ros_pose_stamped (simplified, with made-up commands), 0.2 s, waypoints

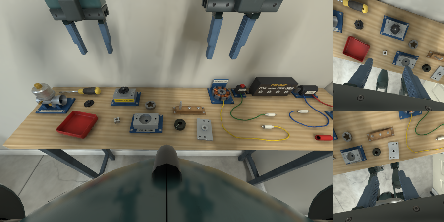R 379 -117 1205, -1 0 -100, 0 -100 0, 41. L 476 197 1169, 0 0 -100, 5 -100 0, 62. Base. Head 0 50. Camera 107 0 1336, 64 0 -77, 0 -100 0
right_pose: {position: {x: 0.3788, y: -0.1168, z: 1.2051}, orientation: {x: -1.000, y: 0.000, z: 0.003, w: 0.001}}
right_gripper: {position: 0.0409}
left_pose: {position: {x: 0.4758, y: 0.1973, z: 1.1686}, orientation: {x: 1.000, y: 0.027, z: -0.002, w: 0.001}}
left_gripper: {position: 0.0624}
base: {forward: 0.0000, left: 0.0000, turn_left: 0.000}
head: {pan: 0.001, tilt: 0.872}

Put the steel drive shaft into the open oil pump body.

right_pose: {position: {x: 0.3983, y: -0.1048, z: 1.1604}, orientation: {x: -1.000, y: 0.000, z: 0.001, w: 0.003}}
right_gripper: {position: 0.0244}
left_pose: {position: {x: 0.4764, y: 0.2297, z: 1.1262}, orientation: {x: 0.999, y: 0.034, z: -0.002, w: 0.001}}
base: {forward: -0.0001, left: -0.0001, turn_left: 0.000}
